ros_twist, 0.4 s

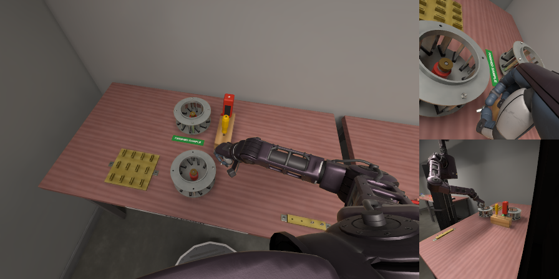R 434 -142 137, -3 3 -100, 87 50 -1, 0, tips 14 29 91, 16 46 92, 6 36 61, -8 34 54, -18 33 49. Base. Head -14 56. Camera 119 -19 798, 54 -13 -83, -23 -97 0

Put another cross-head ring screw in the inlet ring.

twist: {linear: {x: 0.160, y: 0.161, z: 0.032}, angular: {x: 0.03, y: 0.00, z: 0.72}}
gripper: {position: 0.000}
thumb: {thumb_x: 0.000, thumb_y: 0.000, thumb_z: 0.000}
index: {index_x: 0.000, index_y: 0.000, index_z: 0.000}
middle: {middle_x: 0.000, middle_y: 0.000, middle_z: 0.000}
ring: {ring_x: 0.000, ring_y: 0.000, ring_z: 0.000}
little: {little_x: 0.000, little_y: 0.000, little_z: 0.000}
cmd_vel: {linear: {x: 0.000, y: 0.000}, angular: {z: 0.000}}
head: {pan: 0.00, tilt: 0.00}
